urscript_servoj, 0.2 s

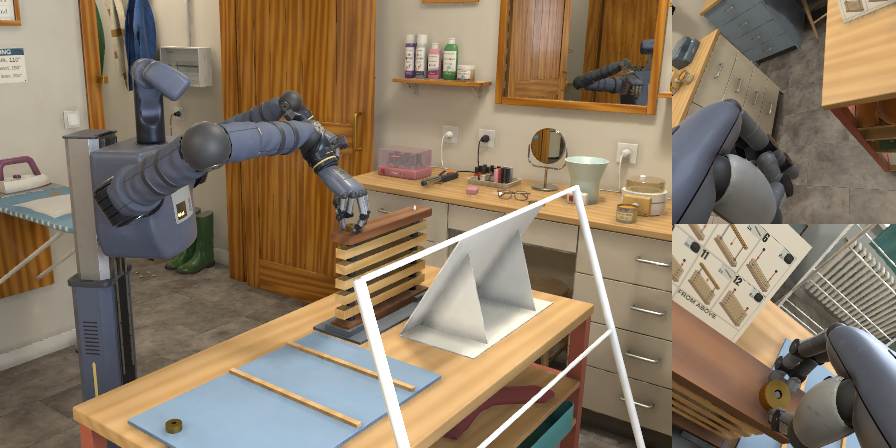R joints 122 32 -107 102 79 -88 95, 569 -152 256, 1 0 -100, 87 -49 1, 17, tips 11 31 123, 25 64 125, 6 62 124, -10 43 56, -22 42 51. L joints 71 97 -43 119 91 -77 23, 422 430 274, 3 0 -100, -100 3 -3, 0, tips 21 -44 80, 17 -47 124, 6 -44 74, -10 -40 66, -22 -39 60. Torso joints 676. Base. Camera 761 -1720 687, -14 96 -26, 99 14 0
servoj([2.1295, 0.5627, -1.8760, 1.7732, 1.3794, -1.5430, 1.6638]) # right
rq_move(210) # right
set_thumb([0.011, 0.031, 0.123]) # right
set_index([0.025, 0.064, 0.125]) # right
set_middle([0.006, 0.062, 0.124]) # right
set_ring([-0.010, 0.043, 0.056]) # right
set_little([-0.022, 0.042, 0.051]) # right
servoj([1.2334, 1.6953, -0.7496, 2.0697, 1.5900, -1.3471, 0.4001]) # left
rq_move(255) # left
set_thumb([0.021, -0.044, 0.080]) # left
set_index([0.017, -0.047, 0.124]) # left
set_middle([0.006, -0.044, 0.074]) # left
set_ring([-0.010, -0.040, 0.066]) # left
set_little([-0.022, -0.039, 0.060]) # left
set_torso([0.676])
set_base([0.000, 0.000, 0.0000])

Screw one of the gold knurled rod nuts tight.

servoj([2.1282, 0.5488, -1.8765, 1.7622, 1.3850, -1.5566, 1.6854]) # right
rq_move(250) # right
set_thumb([0.026, 0.059, 0.112]) # right
set_index([0.021, 0.049, 0.120]) # right
set_middle([0.005, 0.052, 0.120]) # right
set_little([-0.021, 0.041, 0.052]) # right
servoj([1.2327, 1.6950, -0.7507, 2.0673, 1.5901, -1.3456, 0.3981]) # left
set_index([0.017, -0.049, 0.125]) # left
set_middle([0.006, -0.043, 0.075]) # left
set_base([0.000, 0.000, -0.0001])
